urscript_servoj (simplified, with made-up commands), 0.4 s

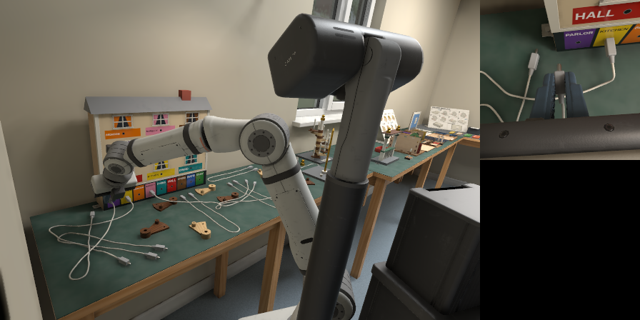R joints -58 23 88 -33 40 55, 478 523 838, 57 25 -79, 40 -92 0, 11. Torso joints 194. Base. Camera -331 391 1246, 89 -32 -32, -31 -95 9
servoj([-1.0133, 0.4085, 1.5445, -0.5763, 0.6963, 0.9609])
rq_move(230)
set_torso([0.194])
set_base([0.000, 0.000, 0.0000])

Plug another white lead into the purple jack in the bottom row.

servoj([-0.9693, 0.3899, 1.6869, -0.7328, 0.5312, 1.0816])
rq_move(255)
set_base([0.000, 0.000, -0.0001])
